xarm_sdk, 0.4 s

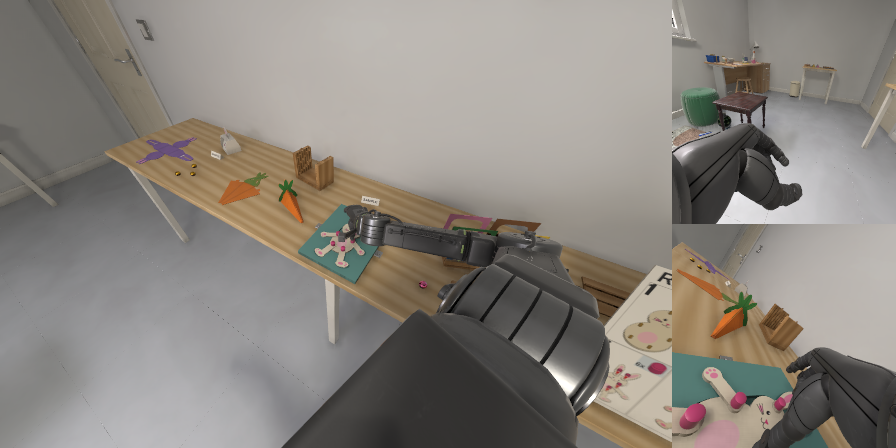R 491 -425 59, 35 -11 -93, 82 -45 36, 61, tips 12 -11 103, 13 89 104, 6 36 62, -8 34 56, -18 33 50. L 379 428 20, 56 -43 -71, -61 -79 -1, 14, tips 12 -20 105, 13 -58 105, 6 -37 62, -8 -34 55, -18 -33 50. Base. Head -40 46. Camera 111 -50 608, 53 -45 -72, -64 -77 0
right.set_servo_cartesian([490.7, -425.0, 59.1, 159.0, -3.9, 62.8])
right.set_gripper_position(642)
right.move_thumb(11.7, -10.8, 103.0)
right.move_index(13.2, 89.1, 103.9)
right.move_middle(5.5, 36.3, 61.8)
right.move_ring(-8.5, 34.0, 55.7)
right.move_little(-18.0, 32.9, 50.2)
left.set_servo_cartesian([378.6, 427.8, 19.6, -179.5, -45.0, -37.9])
left.set_gripper_position(151)
left.move_thumb(12.5, -20.4, 104.5)
left.move_index(12.7, -57.9, 105.3)
left.move_middle(5.5, -36.7, 61.9)
left.move_ring(-8.3, -33.6, 55.4)
left.move_little(-17.6, -33.1, 50.1)
base.move(0.0, 0.0, 0.0)
head.move(-40.0, 46.0)

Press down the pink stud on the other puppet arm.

right.set_servo_cartesian([492.3, -426.1, 41.1, 158.7, -3.8, 62.8])
right.set_gripper_position(641)
right.move_thumb(13.0, -10.3, 103.2)
right.move_index(13.2, 89.2, 103.9)
right.move_middle(5.5, 36.9, 61.2)
right.move_ring(-8.6, 33.7, 55.0)
right.move_little(-17.8, 32.9, 50.3)
left.set_servo_cartesian([378.5, 428.1, 19.1, -179.5, -44.8, -37.9])
left.set_gripper_position(149)
left.move_thumb(12.7, -20.2, 104.5)
left.move_index(12.4, -57.2, 105.2)
left.move_middle(5.5, -37.0, 61.4)
left.move_ring(-8.4, -33.6, 55.5)
left.move_little(-17.5, -33.0, 49.9)
base.move(-0.1, 0.0, 0.0)
